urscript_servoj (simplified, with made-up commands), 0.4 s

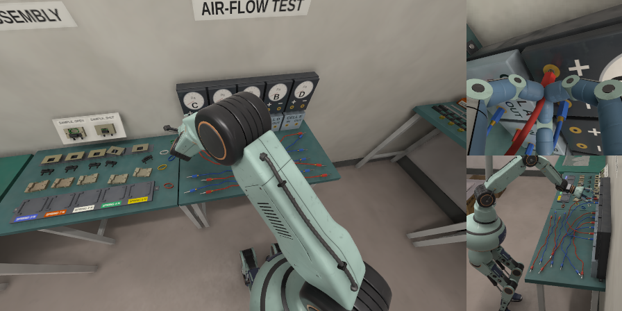R joints -35 44 92 56 -48 14, 657 299 164, 94 -7 -34, 17 -77 61, 3, tips 0 -9 133, 7 5 132, -9 6 133. Torso joints 254. Base. Head -10 54. Camera 43 197 693, 58 -10 -81, -17 -98 0
servoj([-0.6055, 0.7668, 1.6029, 0.9768, -0.8334, 0.2451])
rq_move(250)
set_thumb([0.000, -0.009, 0.133])
set_index([0.007, 0.005, 0.132])
set_middle([-0.009, 0.006, 0.133])
set_torso([0.254])
set_base([0.000, 0.000, 0.0000])
set_head([-0.1746, 0.9426])

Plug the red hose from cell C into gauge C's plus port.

servoj([-0.5792, 0.8068, 1.5112, 0.9926, -0.7868, 0.1986])
rq_move(255)
set_thumb([0.000, -0.004, 0.130])
set_index([-0.001, 0.000, 0.128])
set_middle([-0.002, 0.001, 0.129])
set_head([-0.1769, 0.9402])
